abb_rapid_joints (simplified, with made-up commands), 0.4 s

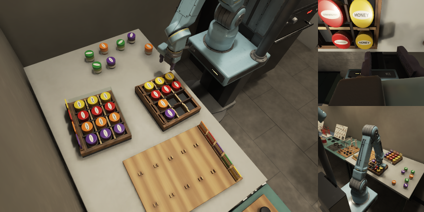R joints -11 25 -2 133 -4 26 -13, 420 58 97, 0 0 -100, 22 -98 0, 55. Torso joints 531. Base. Camera 914 581 861, -36 -41 -84, -83 55 9
MoveAbsJ [-10.8,25.0,-2.2,132.7,-3.8,25.8,-12.6], v10, fine, tool0;
g_MoveTo 54.9;
Set_torso [530.7];
Set_base [0.0,0.0,0.0];

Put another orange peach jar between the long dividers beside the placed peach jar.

MoveAbsJ [0.6,26.7,-10.5,132.6,6.2,24.7,-2.8], v300, fine, tool0;
Set_base [0.0,-0.1,0.0];
